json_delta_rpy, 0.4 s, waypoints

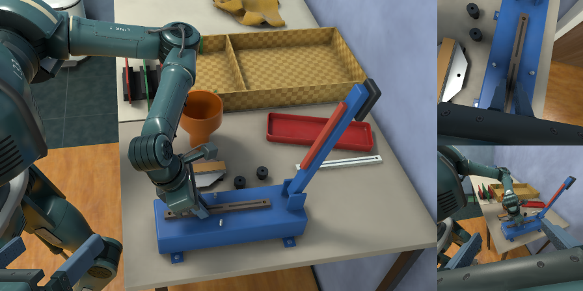R 301 -243 359, 20 90 -39, 93 -5 37, 110. L 444 32 82, 42 13 -90, 30 -96 0, 16. Base. Camera 517 -490 847, -6 67 -74, 99 13 4

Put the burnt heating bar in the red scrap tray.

{"right": {"position": {"x": -0.1, "y": 0.0, "z": 0.1}}, "left": {"position": {"x": -0.2, "y": 31.7, "z": 33.3}, "rotation": {"roll": 0.0, "pitch": 0.0, "yaw": -1.5}, "grip": 0.09}}
